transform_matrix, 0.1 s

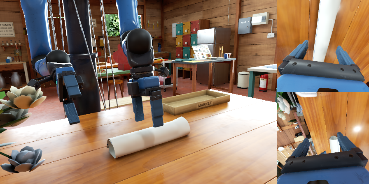R 554 -189 131, 85 0 -52, -52 -1 -85, 94. L 620 1 74, 16 0 -99, 99 0 16, 94. Base. Camera 1090 -279 284, -86 46 -22, 48 88 -5
right matrix: 0.005 -0.524 0.852 0.554 -1.000 -0.005 0.003 -0.189 0.003 -0.852 -0.524 0.131; gripper: 0.094
left matrix: -0.002 0.988 0.157 0.620 1.000 0.002 -0.003 0.001 -0.004 0.157 -0.988 0.074; gripper: 0.094
base: 0.000 0.000 0.000

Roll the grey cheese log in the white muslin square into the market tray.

left matrix: -0.002 0.988 0.157 0.623 1.000 0.002 -0.005 0.002 -0.005 0.157 -0.988 0.052; gripper: 0.087
